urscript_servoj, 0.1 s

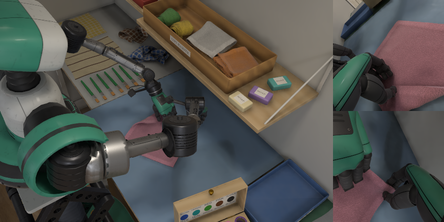R joints 79 10 -116 56 88 -30 13, 562 2 37, -12 -7 -99, 77 62 -14, 0, tips 16 43 122, 20 57 125, 4 56 124, -13 53 121, -27 55 109. L joints 68 36 -102 74 116 -37 -67, 470 91 18, 0 0 -100, -12 99 0, 24, tips 15 -28 124, 21 -67 125, 4 -67 125, -12 -68 121, -28 -69 109. Torso joints 349. Base. Camera -26 -653 1092, 38 55 -75, 83 -56 1
servoj([1.3723, 0.1813, -2.0314, 0.9779, 1.5434, -0.5271, 0.2353]) # right
rq_move(255) # right
set_thumb([0.016, 0.043, 0.122]) # right
set_index([0.020, 0.057, 0.125]) # right
set_middle([0.004, 0.056, 0.124]) # right
set_ring([-0.013, 0.053, 0.121]) # right
set_little([-0.027, 0.055, 0.109]) # right
servoj([1.1885, 0.6281, -1.7832, 1.2915, 2.0275, -0.6419, -1.1702]) # left
rq_move(192) # left
set_thumb([0.015, -0.028, 0.124]) # left
set_index([0.021, -0.067, 0.125]) # left
set_middle([0.004, -0.067, 0.125]) # left
set_ring([-0.012, -0.068, 0.121]) # left
set_little([-0.028, -0.069, 0.109]) # left
set_torso([0.349])
set_base([0.000, 0.000, 0.0000])

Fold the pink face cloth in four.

servoj([1.3721, 0.1806, -2.0308, 0.9765, 1.5444, -0.5279, 0.2340]) # right
set_thumb([0.017, 0.053, 0.118]) # right
set_index([0.020, 0.050, 0.122]) # right
set_middle([0.004, 0.054, 0.123]) # right
servoj([1.1824, 0.6365, -1.7781, 1.2907, 2.0314, -0.6459, -1.1818]) # left
rq_move(159) # left
set_thumb([0.016, -0.019, 0.125]) # left
set_index([0.021, -0.071, 0.125]) # left
set_middle([0.004, -0.070, 0.125]) # left
set_ring([-0.012, -0.071, 0.121]) # left
set_little([-0.028, -0.074, 0.109]) # left
set_base([0.000, 0.000, 0.0001])
